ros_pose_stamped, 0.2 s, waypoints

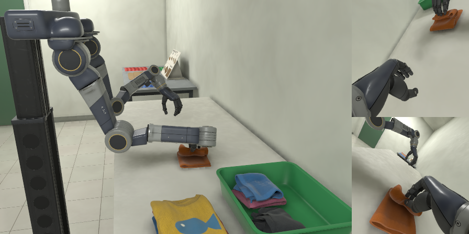R 502 -54 864, 3 49 -87, 5 87 49, 3, tips 17 36 124, 22 54 126, 4 53 126, -13 48 122, -28 49 110. L 473 330 903, 0 0 -100, -81 58 0, 40, tips 15 -20 124, 21 -75 126, 4 -75 125, -12 -74 122, -28 -77 109. Base. Camera 233 -1191 1377, 16 94 -31, 98 -18 -1
right_pose: {position: {x: 0.5020, y: -0.0538, z: 0.8640}, orientation: {x: 0.027, y: 0.967, z: 0.252, w: 0.007}}
right_gripper: {position: 0.0025}
right_thumb: {thumb_x: 0.0168, thumb_y: 0.0360, thumb_z: 0.1243}
right_index: {index_x: 0.0222, index_y: 0.0537, index_z: 0.1262}
right_middle: {middle_x: 0.0043, middle_y: 0.0533, middle_z: 0.1265}
right_ring: {ring_x: -0.0131, ring_y: 0.0476, ring_z: 0.1219}
right_little: {little_x: -0.0277, little_y: 0.0486, little_z: 0.1096}
left_pose: {position: {x: 0.4731, y: 0.3298, z: 0.9026}, orientation: {x: -0.456, y: 0.890, z: -0.001, w: 0.001}}
left_gripper: {position: 0.0400}
left_thumb: {thumb_x: 0.0152, thumb_y: -0.0196, thumb_z: 0.1245}
left_index: {index_x: 0.0212, index_y: -0.0745, index_z: 0.1256}
left_middle: {middle_x: 0.0040, middle_y: -0.0747, middle_z: 0.1250}
left_ring: {ring_x: -0.0123, ring_y: -0.0745, ring_z: 0.1218}
left_little: {little_x: -0.0280, little_y: -0.0767, little_z: 0.1087}
base: {forward: 0.0000, left: 0.0000, turn_left: 0.000}

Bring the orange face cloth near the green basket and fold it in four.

right_pose: {position: {x: 0.5018, y: -0.0684, z: 0.8487}, orientation: {x: 0.026, y: 0.964, z: 0.266, w: 0.008}}
right_gripper: {position: 0.0000}
right_thumb: {thumb_x: 0.0180, thumb_y: 0.0621, thumb_z: 0.1134}
right_index: {index_x: 0.0197, index_y: 0.0369, index_z: 0.1187}
right_middle: {middle_x: 0.0041, middle_y: 0.0441, middle_z: 0.1216}
right_ring: {ring_x: -0.0130, ring_y: 0.0472, ring_z: 0.1217}
left_thumb: {thumb_x: 0.0153, thumb_y: -0.0193, thumb_z: 0.1243}
left_middle: {middle_x: 0.0042, middle_y: -0.0743, middle_z: 0.1253}
left_ring: {ring_x: -0.0128, ring_y: -0.0742, ring_z: 0.1213}
left_little: {little_x: -0.0279, little_y: -0.0768, little_z: 0.1087}
base: {forward: 0.0001, left: 0.0000, turn_left: 0.000}
